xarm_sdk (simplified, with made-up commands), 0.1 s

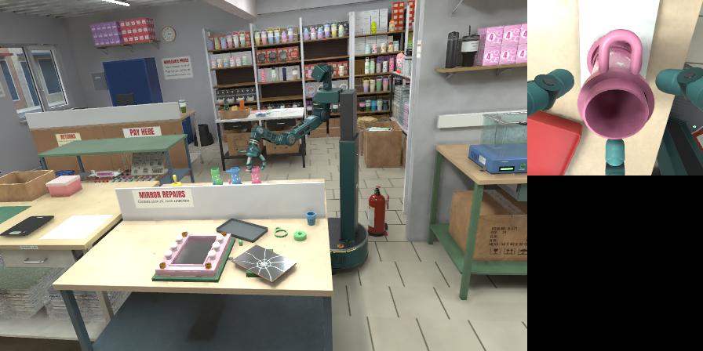R 402 543 130, 0 -1 -100, -21 -98 1, 76, tips 0 -46 152, 40 23 152, -40 23 152. Base. Camera -466 2384 827, 38 -86 -35, -92 -37 -9
arm.set_servo_cartesian([401.6, 543.1, 130.2, 179.4, -0.3, -11.9])
arm.set_gripper_position(437)
arm.move_thumb(0.0, -46.4, 152.2)
arm.move_index(39.9, 23.0, 152.3)
arm.move_middle(-40.2, 23.2, 152.0)
base.move(0.0, 0.0, 0.0)

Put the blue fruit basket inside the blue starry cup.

arm.set_servo_cartesian([401.6, 543.3, 148.0, 179.5, -0.3, -11.9])
arm.set_gripper_position(421)
arm.move_thumb(0.0, -43.4, 152.3)
arm.move_index(37.9, 22.0, 152.3)
arm.move_middle(-38.2, 22.2, 152.0)
